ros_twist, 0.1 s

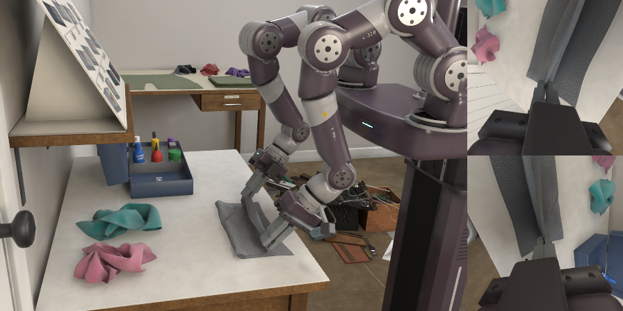R 376 -125 39, 62 13 -77, 78 -2 62, 3. L 390 116 35, 62 -14 -77, -79 -10 -61, 8. Base. Camera 694 976 574, -23 -91 -35, -97 23 3

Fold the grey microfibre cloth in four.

right_twist: {linear: {x: 0.082, y: 0.003, z: 0.055}, angular: {x: -0.04, y: 0.12, z: -0.04}}
right_gripper: {position: 0.005}
left_twist: {linear: {x: 0.058, y: 0.001, z: 0.038}, angular: {x: 0.04, y: 0.08, z: 0.03}}
left_gripper: {position: 0.004}
cmd_vel: {linear: {x: 0.000, y: 0.000}, angular: {z: 0.00}}
